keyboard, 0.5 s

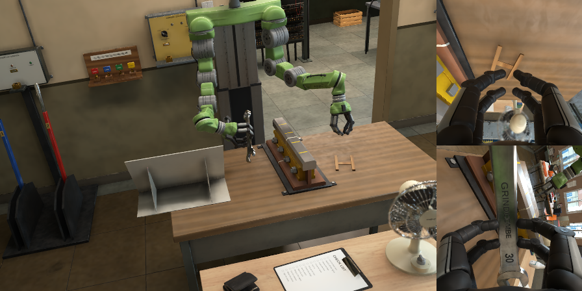R 49 926 1714, 85 51 14, 53 -80 -28, 25, tips 18 -23 129, 18 18 130, -18 19 129, -18 -23 129. L 493 958 1740, 6 94 -34, 99 0 17, 11, tips 18 14 147, 18 -14 147, -18 -14 146, -18 14 147. Base. Camera 1099, -6 48 87, 99 12 0

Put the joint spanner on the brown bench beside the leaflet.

R> a55 f28 k25 q20 j12 x15 L> x1
